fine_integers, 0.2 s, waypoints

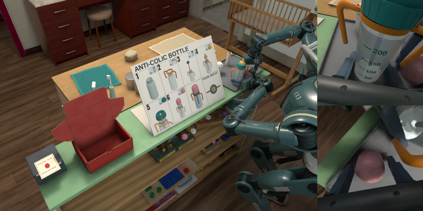R 398 -262 29, 1 0 -100, 77 64 1, 70. L 435 -166 28, 83 -41 -38, -44 -90 1, 52. Base. Camera 210 1079 928, 38 -62 -69, -85 -53 0
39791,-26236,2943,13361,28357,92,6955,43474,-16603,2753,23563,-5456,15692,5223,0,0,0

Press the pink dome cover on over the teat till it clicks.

39792,-26244,2970,13369,28356,94,5023,43475,-16587,2755,23569,-5449,15686,4246,5,16,0
